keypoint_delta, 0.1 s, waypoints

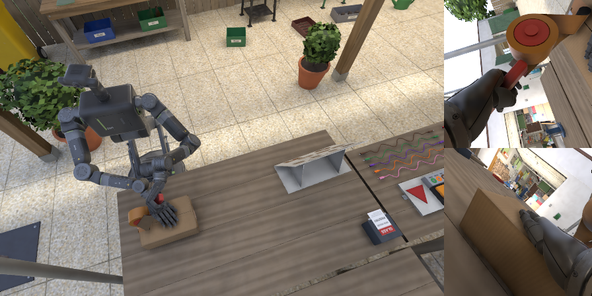R -348 1234 366, 31 90 -32, 62 -44 -64, 29, tips 50 105 75, 27 144 97, 4 154 101, -18 145 97, -40 125 83. L -302 979 292, 52 39 -76, 79 11 60, 0, tips 21 -72 87, 22 -73 126, 5 -32 79, -8 -27 72, -18 -27 80. Base. Camera 1281, -4 84 54, 100 5 0

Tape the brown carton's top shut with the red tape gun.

R501507498503497496485512514t501500500i500496505m501493507r500497504l500500500 L526511508496501499496500499t501490480i500515498m500502492r499499499l502500499 B500500500
